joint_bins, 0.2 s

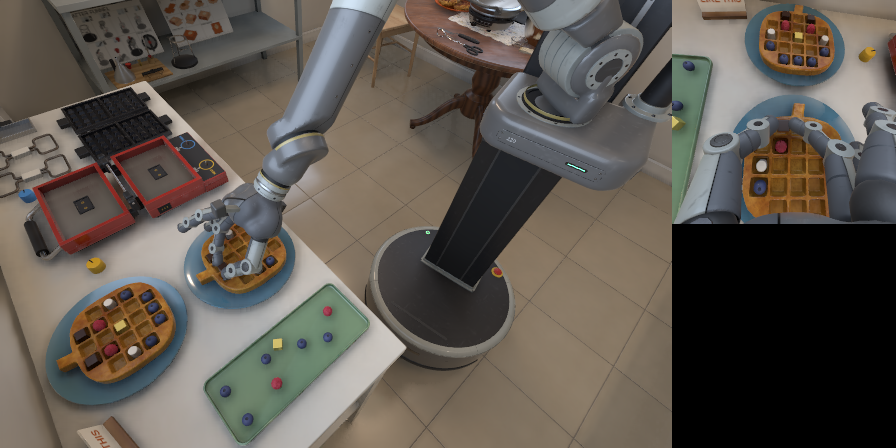R joints 45 48 13 104 -29 -12 97, 671 -356 70, 62 -18 -76, -20 -98 7, 12, tips 0 -19 176, 30 107 170, 0 16 179, -30 107 170. Torso joints 827. Camera 823 -2 635, -51 -34 -79, -60 80 5

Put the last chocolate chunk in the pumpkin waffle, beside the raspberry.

128 128 128 128 128 128 128 0 128 128 128 128 129 127 128 128 128 128 130 127 128
